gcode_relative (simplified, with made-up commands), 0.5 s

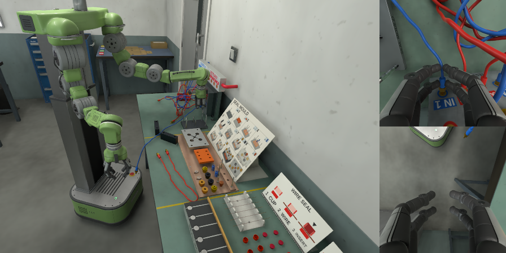R 405 -421 48, 0 1 -100, 82 57 0, 27, tips 18 -21 147, 18 21 146, -18 22 146, -18 -21 146. L 616 329 73, -3 18 -98, -45 87 17, 1, tips 19 6 147, 18 -11 148, -18 -11 146, -18 11 146. Base. Camera 849 -1052 756, -18 83 -52, 97 24 6

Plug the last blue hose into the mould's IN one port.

T1 G91 G1 X-0.4 Y-0.3 Z0.0 A0.0 B0.0 C0.0 S26.5
T2 G91 G1 X15.0 Y8.3 Z0.7 A0.0 B0.0 C0.0 S0.4
M100 (base) -0.3 -0.2 0.0
